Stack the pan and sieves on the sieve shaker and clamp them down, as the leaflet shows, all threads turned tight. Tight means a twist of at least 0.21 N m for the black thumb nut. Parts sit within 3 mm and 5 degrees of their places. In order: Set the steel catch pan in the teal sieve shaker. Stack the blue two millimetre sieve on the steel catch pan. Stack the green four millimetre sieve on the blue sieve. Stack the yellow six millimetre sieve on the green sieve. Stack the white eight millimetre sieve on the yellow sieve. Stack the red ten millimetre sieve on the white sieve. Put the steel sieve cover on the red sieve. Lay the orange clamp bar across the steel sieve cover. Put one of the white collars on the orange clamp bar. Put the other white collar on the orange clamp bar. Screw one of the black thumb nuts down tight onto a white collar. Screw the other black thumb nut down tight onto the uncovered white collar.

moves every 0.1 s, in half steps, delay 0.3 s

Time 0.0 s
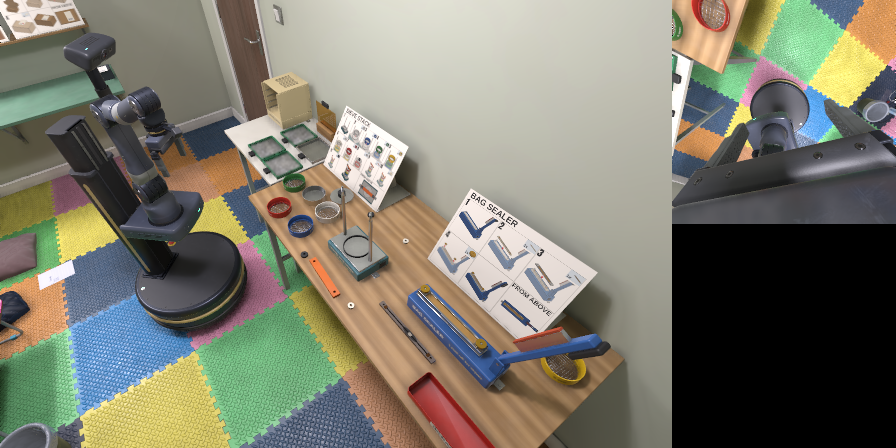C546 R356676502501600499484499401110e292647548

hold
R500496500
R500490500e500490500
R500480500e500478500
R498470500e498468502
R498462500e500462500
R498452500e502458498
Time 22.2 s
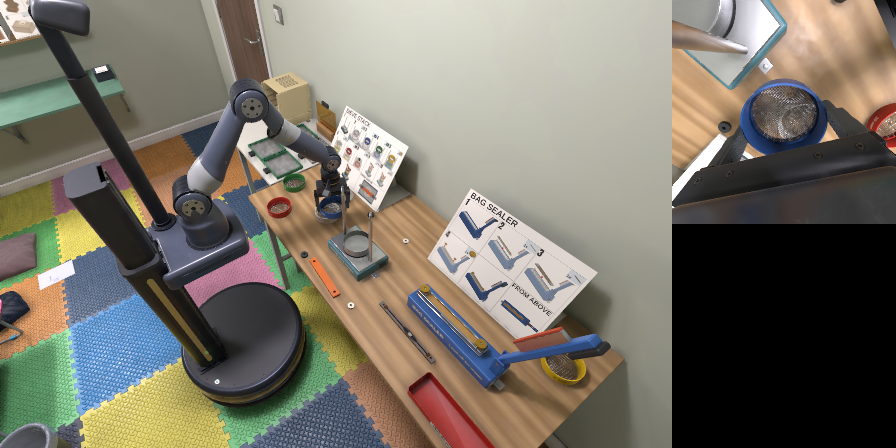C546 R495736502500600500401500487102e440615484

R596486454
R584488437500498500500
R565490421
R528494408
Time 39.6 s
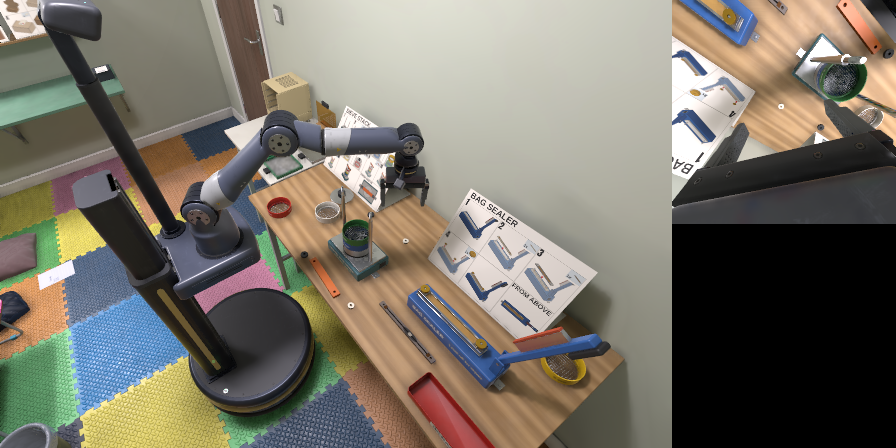C546 R550691453501600500400501506110e469623450

B519436500
B520434500
B520433500
B520432500
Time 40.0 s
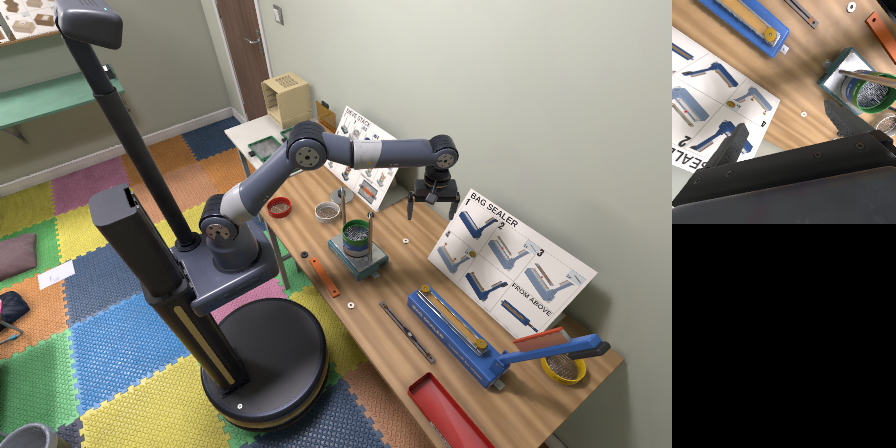C546 R567691438501600500400501506110e483623437

R498498500 B520431499
B520431499
B520431500
B519435500
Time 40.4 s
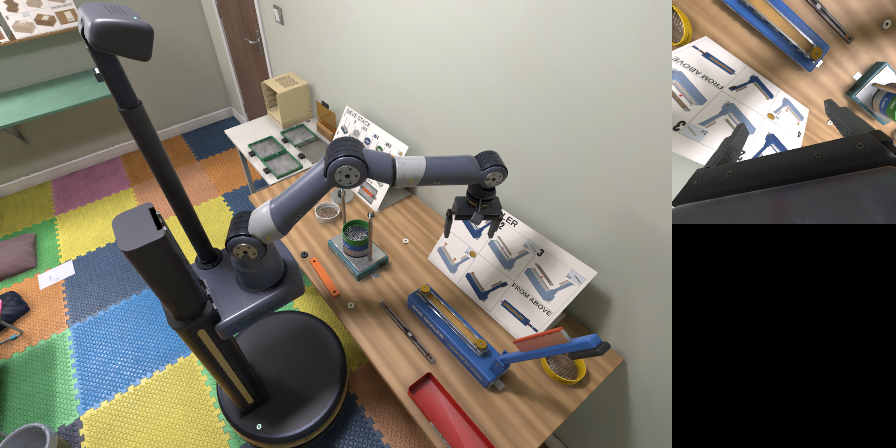C546 R591692418501600500400501506110e507623417

B518438500
B518440500
B517444499
B515449499
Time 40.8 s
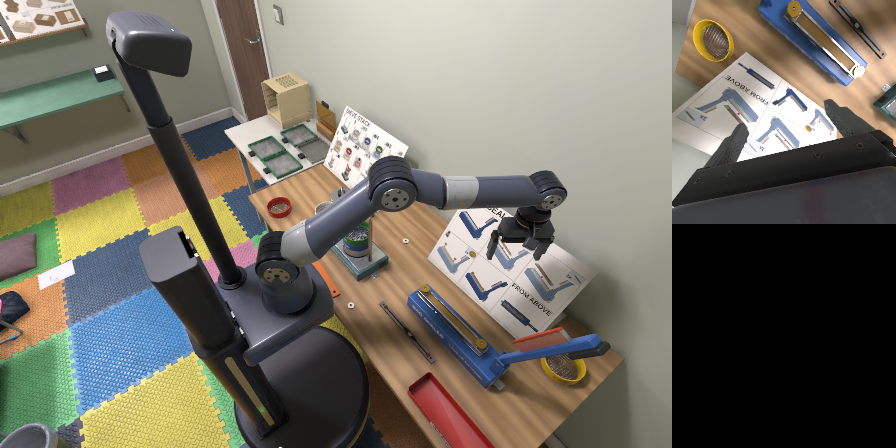C546 R614692398500600500400500506110e530623397

B513456500
B511463500
B509468500
B507474500
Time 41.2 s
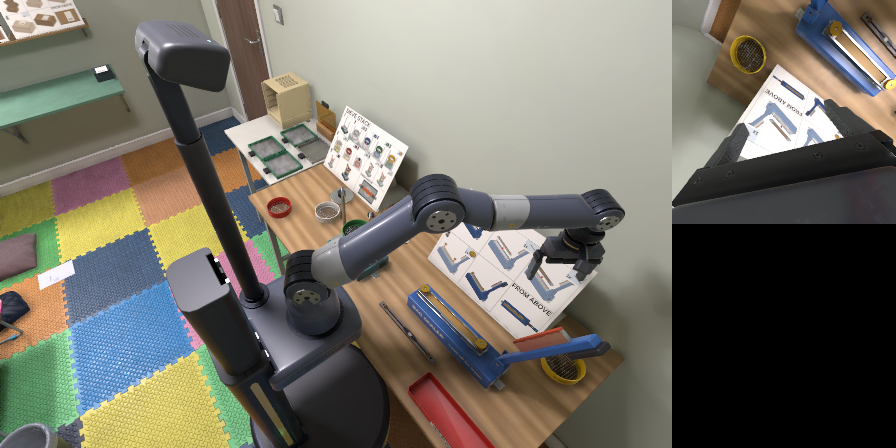C546 R635692380500600500400500507110e553623378

B506482500
B504489500
hold
hold
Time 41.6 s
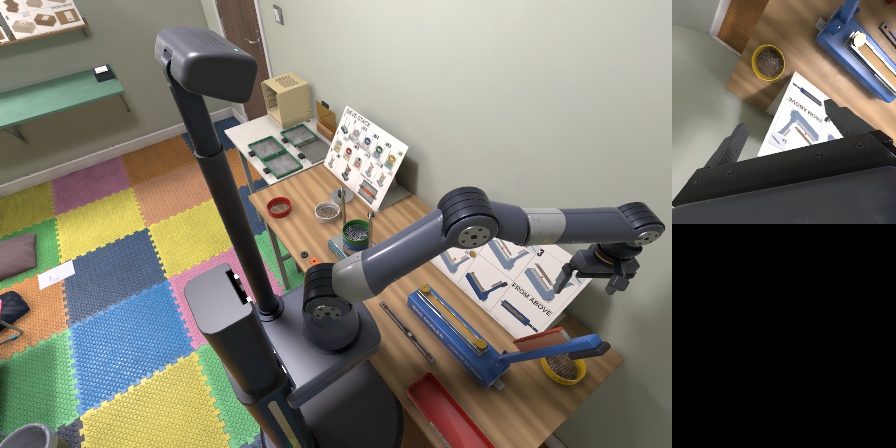C546 R645692371500600500400500507110e562623370

hold
hold
hold
hold
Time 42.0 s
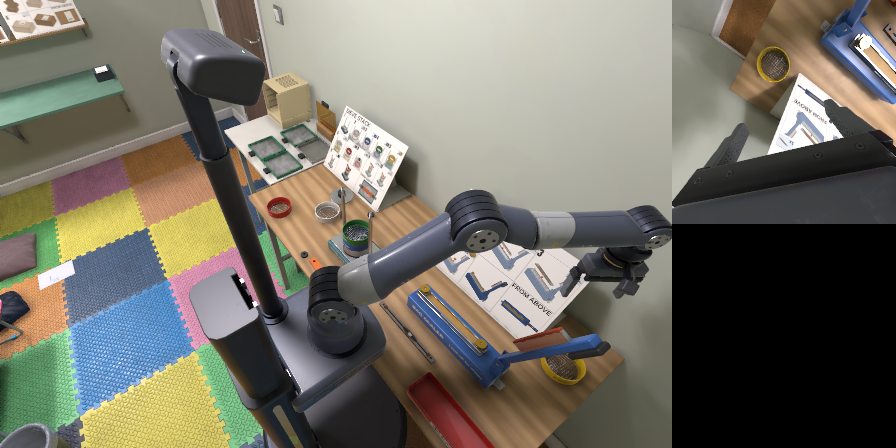C546 R647691370501600500400501507110e563623369

R499516494500502500500
R499536486500504500500
R502558474500508500500
R505574468500512500500
R505586462500514500500
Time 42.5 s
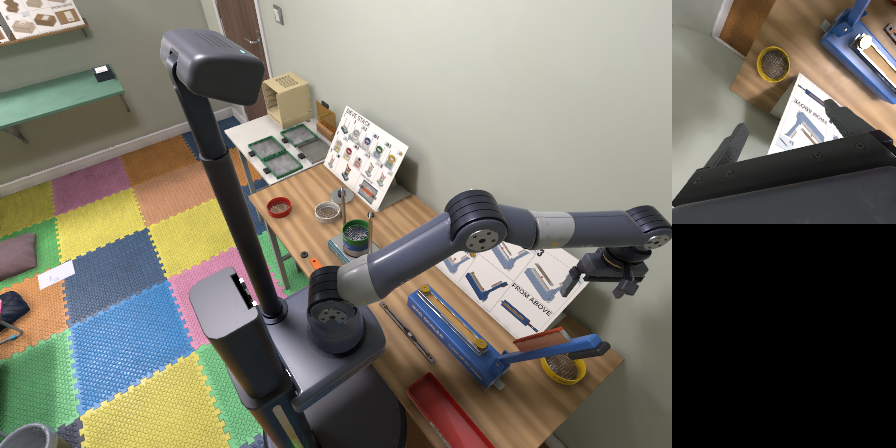C546 R647693370500600500400500507110e563623369

R505590460500514498500
R505590460500514498500
R505590462500514500500
R505594468500514500500
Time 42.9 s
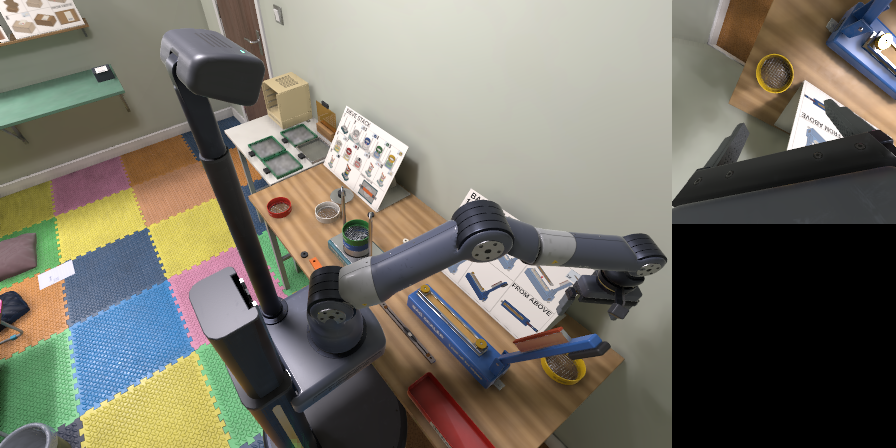C546 R648711362500600500401500516110e568630365

R504594474500514498500
R503584486500512498500
R502574496500508500500
R502554504500504500500
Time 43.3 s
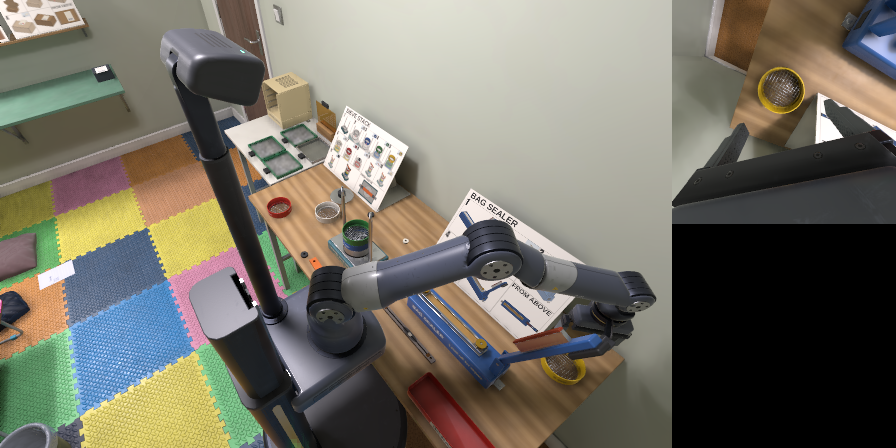C546 R650729355500600500403500525110e572638362

R499540506
R497522506
R498512504
hold
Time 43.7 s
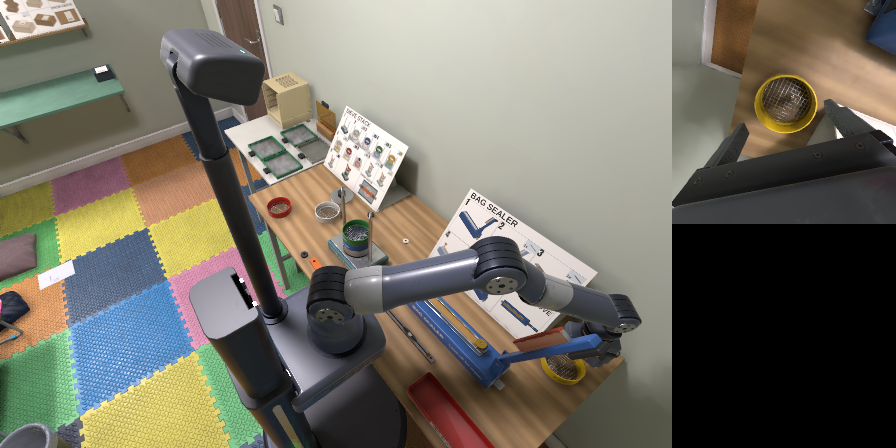C546 R651745354500600500405500532110e576647361

hold
hold
hold
R496510498
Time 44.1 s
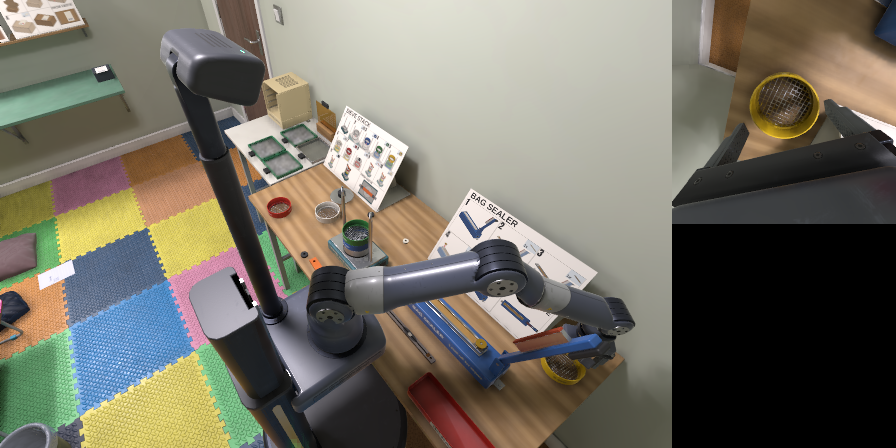C546 R651749355500600500405500532110e577650361

R494524495
R494534495
R496534498
R498530500
R498520500
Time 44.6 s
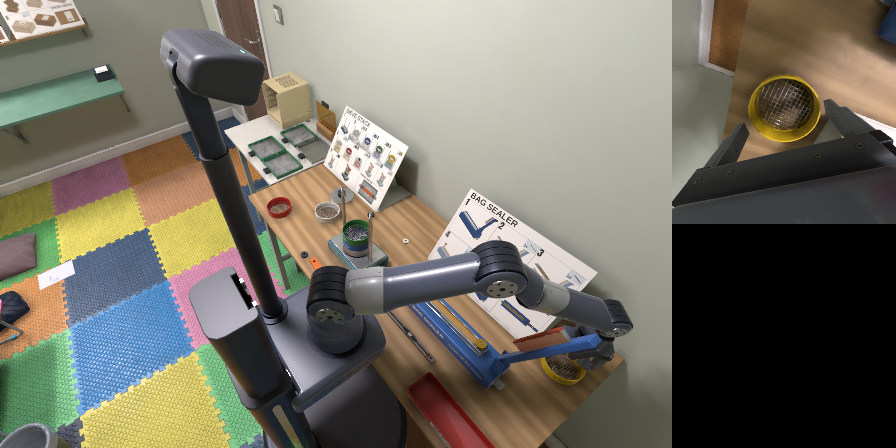C546 R650753354500600500405500532110e578652360

R498508500
hold
hold
R498498500500500498480
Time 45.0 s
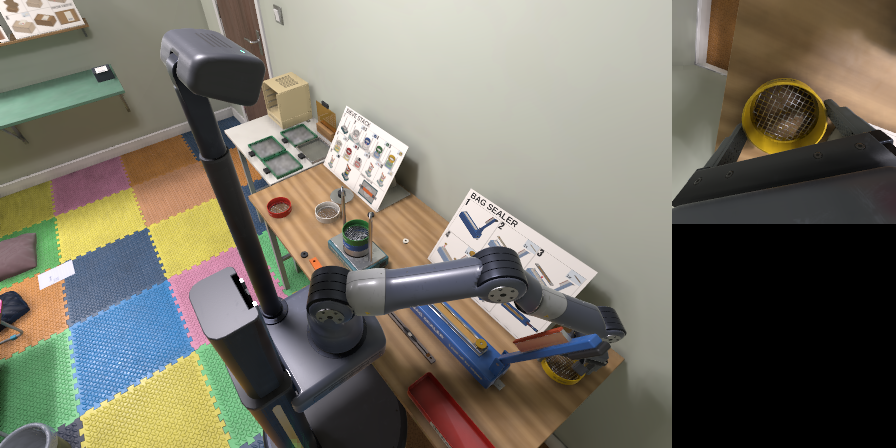C546 R650758354500600500405500532110e579655360

hold
hold
hold
hold
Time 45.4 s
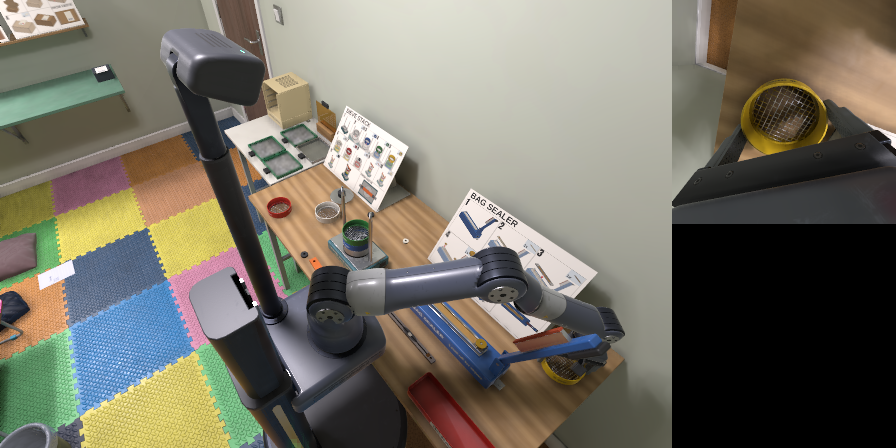C546 R650759354501600500405501532104e579655360

hold
R498476500
R498452498
R499422494500498500500
R495404490500494502500
R489390491500486500500
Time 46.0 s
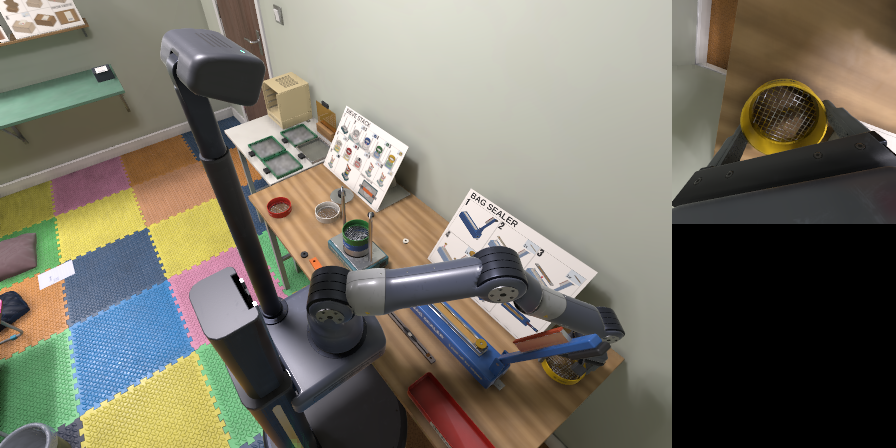C546 R650757354501600500405501532103e579653360

R478396494500480500500
R472400500500480500500
R469412505500482502500
R473434508500486502500
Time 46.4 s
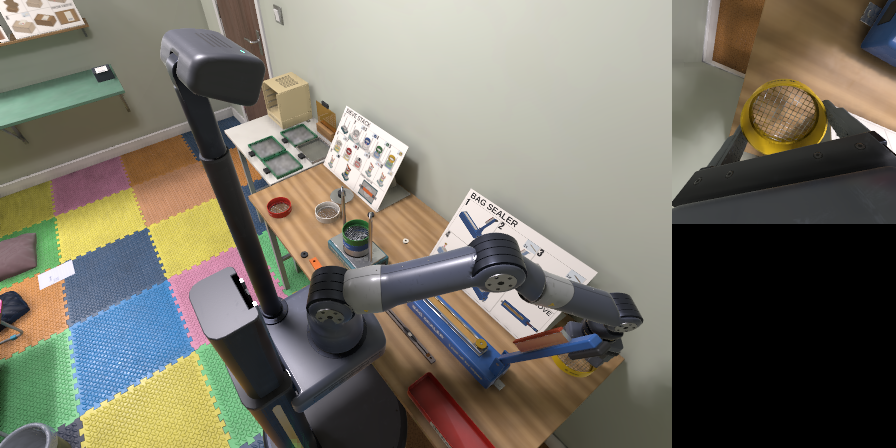C546 R649735352501600500403501525103e572637360

R481454506500490500500
R488470503500494500500
R494482501500496500500
hold
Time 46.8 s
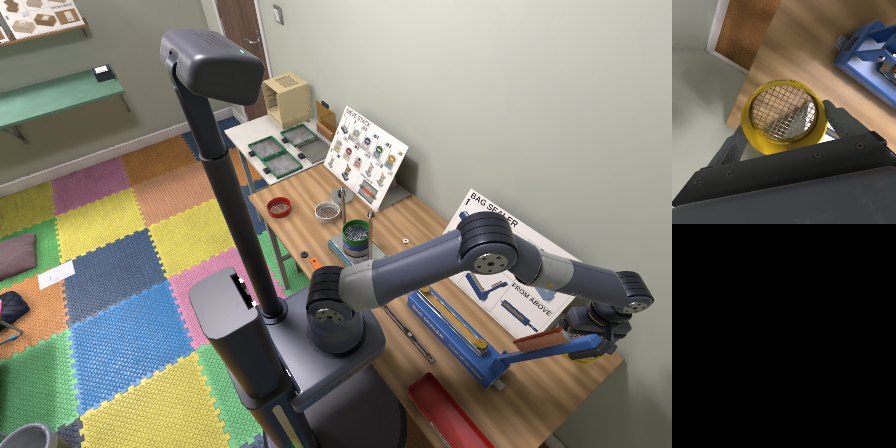C546 R643719353501600500401501513103e565627361

hold
hold
R498498500 B500502500
B498507500
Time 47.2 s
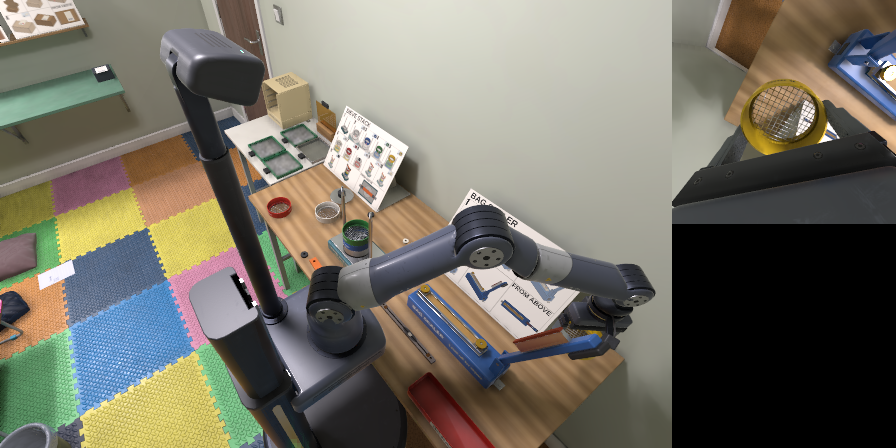C546 R642716354501600500401501510103e564625361

B496515500
B494524500
B492533500
B490540500
B489546500
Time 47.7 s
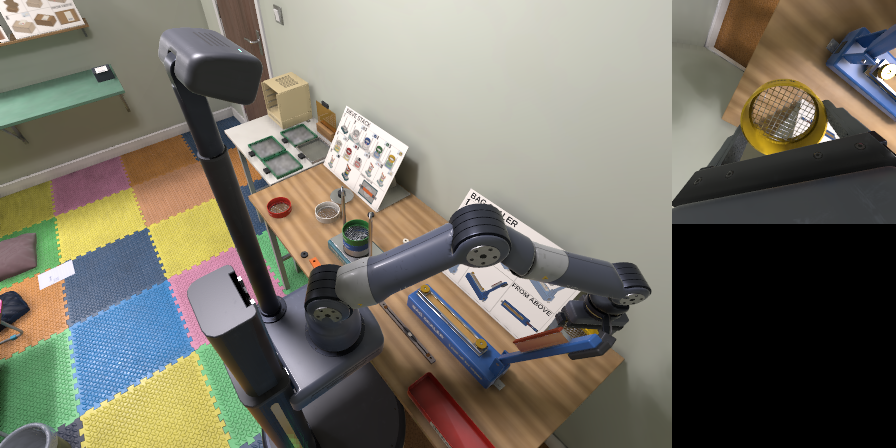C546 R639716356500600500401500510103e560625366

B487552501
B486557501
B485562500
B485565500
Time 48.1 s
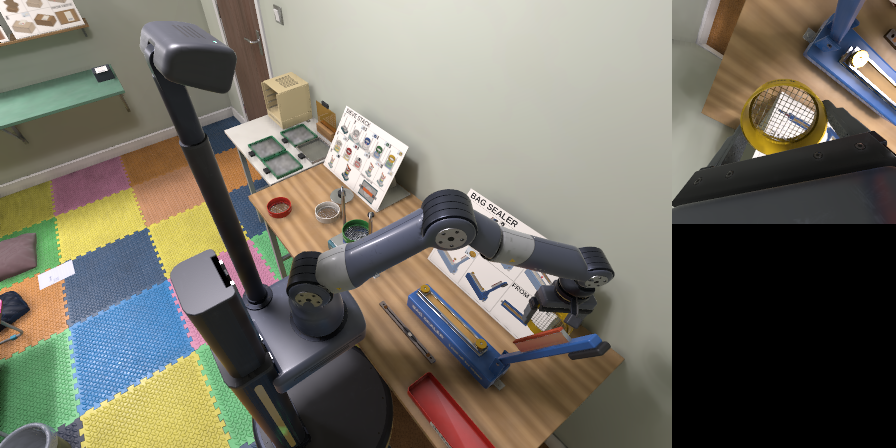C546 R627716367501600500401501510103e549625375

B483567500
B483568500
B483568501
B483569501
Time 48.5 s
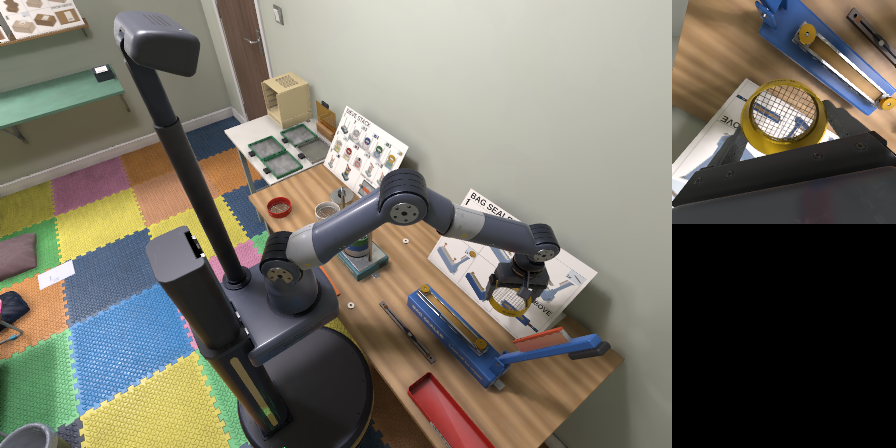C546 R608716386500600500400500510103e530625394

B484567500
B485564500
B485560500
B486554500
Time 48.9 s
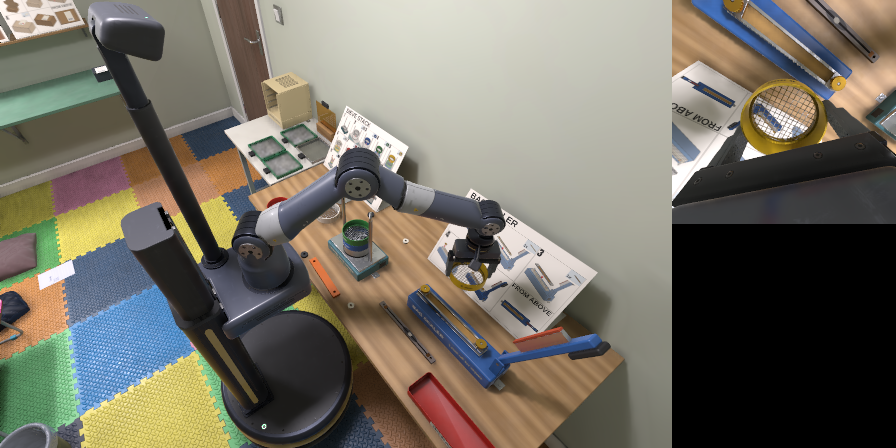C546 R583716410501600500400501510103e502625420

B488550500
B490542501
B491536501
B493529500
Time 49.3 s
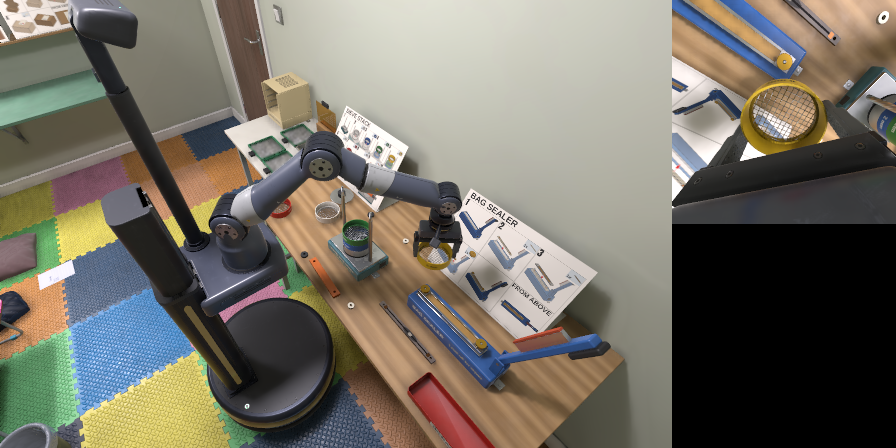C546 R565716426501600500400501510103e488625433

B495521500
B497512500
hold
hold
